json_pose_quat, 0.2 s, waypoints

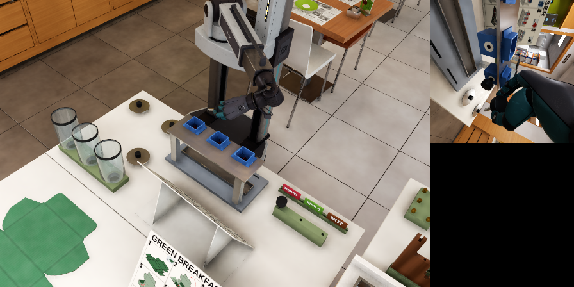R 465 323 998, -13 -84 -53, 99 -10 -9, 32, tips 15 21 122, 24 66 123, 7 69 123, -8 28 64, -17 31 56. Base. Camera 1425 1010 2067, -55 -40 -73, -64 77 6
{"arm": {"position": [0.465, 0.323, 0.998], "rotation": [0.295, 0.636, 0.601, -0.384], "gripper": 0.032, "thumb": [0.015, 0.021, 0.122], "index": [0.024, 0.066, 0.123], "middle": [0.007, 0.069, 0.123], "ring": [-0.008, 0.028, 0.064], "little": [-0.017, 0.031, 0.056]}, "base": [0.000, 0.000, 0.000]}

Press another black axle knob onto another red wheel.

{"arm": {"position": [0.461, 0.328, 0.992], "rotation": [0.325, 0.572, 0.623, -0.424], "gripper": 0.016, "thumb": [0.016, 0.032, 0.120], "index": [0.023, 0.060, 0.122], "middle": [0.007, 0.063, 0.122], "ring": [-0.008, 0.029, 0.063], "little": [-0.017, 0.031, 0.057]}}
